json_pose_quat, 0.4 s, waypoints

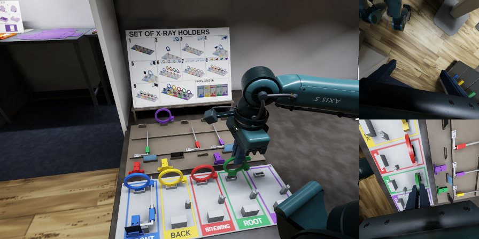R 297 -322 105, 1 -1 -100, 94 -35 1, 5. L 285 379 242, 0 0 -100, 0 100 0, 110. Base. Head -29 37. Camera 105 -42 462, 70 -39 -60, -48 -87 0
{"right": {"position": [0.297, -0.322, 0.105], "rotation": [0.006, 0.822, 0.570, 0.001], "gripper": 0.005}, "left": {"position": [0.285, 0.379, 0.242], "rotation": [0.000, -0.001, 1.000, 0.000], "gripper": 0.110}, "base": [0.000, 0.000, 0.000], "head": [-0.506, 0.647]}

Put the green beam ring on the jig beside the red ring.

{"right": {"position": [0.297, -0.322, 0.098], "gripper": 0.000}, "head": [-0.504, 0.647]}
